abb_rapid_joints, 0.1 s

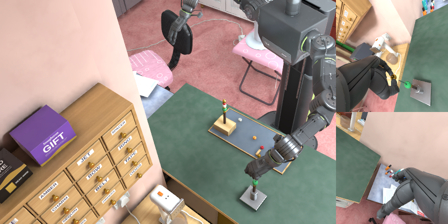R joints 0 107 13 121 89 -61 39, 456 -349 316, 0 0 -100, 100 0 0, 81, tips 13 -10 103, 18 89 104, 3 90 105, -11 90 102, -24 88 86. L joints 80 49 -58 44 90 -72 -38, 652 445 228, 0 0 -100, -89 45 0, 4, tips 15 -27 90, 16 -49 91, 6 -38 54, -8 -36 48, -18 -35 44. Torso joints 769. Base. Camera 1162 920 1433, -26 -60 -76, -83 53 -14
T_ROB_R: MoveAbsJ [-0.3,107.5,12.9,121.4,89.0,-60.9,39.2], vmax, fine, tool0;
T_ROB_R: g_MoveTo 80.6;
T_ROB_R: Set_thumb [12.5,-10.4,103.3];
T_ROB_R: Set_index [17.7,89.0,104.3];
T_ROB_R: Set_middle [3.3,89.6,105.3];
T_ROB_R: Set_ring [-10.5,89.9,102.2];
T_ROB_R: Set_little [-23.7,87.8,85.8];
T_ROB_L: MoveAbsJ [80.3,49.1,-58.1,43.7,89.7,-71.6,-38.0], vmax, fine, tool0;
T_ROB_L: g_MoveTo 4.4;
T_ROB_L: Set_thumb [14.8,-26.6,90.4];
T_ROB_L: Set_index [15.7,-49.5,91.4];
T_ROB_L: Set_middle [5.6,-37.8,54.4];
T_ROB_L: Set_ring [-8.1,-35.6,48.4];
T_ROB_L: Set_little [-18.2,-34.7,43.9];
Set_torso [769.3];
Set_base [0.0,0.0,0.0];

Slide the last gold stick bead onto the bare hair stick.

T_ROB_L: MoveAbsJ [79.5,49.0,-58.0,43.5,89.8,-71.0,-38.4], vmax, fine, tool0;
T_ROB_L: g_MoveTo 0.0;
T_ROB_L: Set_thumb [14.5,-29.7,89.0];
T_ROB_L: Set_index [16.2,-45.9,89.9];
T_ROB_L: Set_middle [5.6,-37.8,54.5];
T_ROB_L: Set_ring [-8.2,-34.8,49.1];
T_ROB_L: Set_little [-18.0,-34.7,43.9];
Set_base [-0.1,0.0,0.0];
